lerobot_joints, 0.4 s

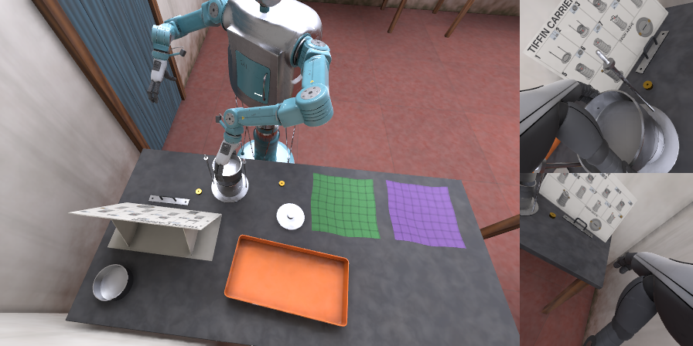R joints 30 61 -19 133 57 -81 28, 421 -268 221, 0 -1 -100, 94 35 0, 96, tips 15 -33 110, 21 125 110, 4 127 111. L joints 109 38 -124 114 56 -66 104, 491 190 150, -10 -3 -99, -96 -27 10, 96, tips 15 19 120, 21 -112 120, 4 -108 125. Torso joints 341. Base. Camera 800 627 965, -39 -33 -86, -66 75 2
{"right_j1.pos": 29.9, "right_j2.pos": 61.5, "right_j3.pos": -18.9, "right_j4.pos": 133.3, "right_j5.pos": 56.9, "right_j6.pos": -80.8, "right_j7.pos": 28.2, "right_grip.pos": 100, "right_thumb_x.pos": 15.2, "right_thumb_y.pos": -32.7, "right_thumb_z.pos": 109.8, "right_index_x.pos": 21.3, "right_index_y.pos": 125.5, "right_index_z.pos": 110.5, "right_middle_x.pos": 3.9, "right_middle_y.pos": 126.5, "right_middle_z.pos": 111.5, "left_j1.pos": 109.3, "left_j2.pos": 37.9, "left_j3.pos": -124.1, "left_j4.pos": 113.6, "left_j5.pos": 55.6, "left_j6.pos": -66.0, "left_j7.pos": 103.7, "left_grip.pos": 100, "left_thumb_x.pos": 15.4, "left_thumb_y.pos": 18.6, "left_thumb_z.pos": 119.6, "left_index_x.pos": 21.3, "left_index_y.pos": -111.8, "left_index_z.pos": 120.4, "left_middle_x.pos": 3.7, "left_middle_y.pos": -108.3, "left_middle_z.pos": 125.1, "t1.pos": 341.5, "forward.pos": 0.0, "left.pos": 0.0, "turn_left.pos": 0.0}

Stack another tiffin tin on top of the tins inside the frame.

{"right_j1.pos": 29.9, "right_j2.pos": 61.5, "right_j3.pos": -18.9, "right_j4.pos": 133.3, "right_j5.pos": 56.9, "right_j6.pos": -80.8, "right_j7.pos": 28.2, "right_grip.pos": 100, "right_thumb_x.pos": 15.1, "right_thumb_y.pos": -32.4, "right_thumb_z.pos": 110.2, "right_index_x.pos": 21.2, "right_index_y.pos": 125.5, "right_index_z.pos": 110.4, "right_middle_x.pos": 4.0, "right_middle_y.pos": 126.0, "right_middle_z.pos": 111.9, "left_j1.pos": 109.1, "left_j2.pos": 38.4, "left_j3.pos": -124.1, "left_j4.pos": 112.0, "left_j5.pos": 55.7, "left_j6.pos": -64.9, "left_j7.pos": 102.1, "left_grip.pos": 100, "left_thumb_x.pos": 14.6, "left_thumb_y.pos": 13.5, "left_thumb_z.pos": 121.2, "left_index_x.pos": 20.8, "left_index_y.pos": -106.8, "left_index_z.pos": 122.4, "left_middle_x.pos": 4.9, "left_middle_y.pos": -99.5, "left_middle_z.pos": 126.2, "t1.pos": 341.5, "forward.pos": 0.0, "left.pos": 0.0, "turn_left.pos": 0.0}
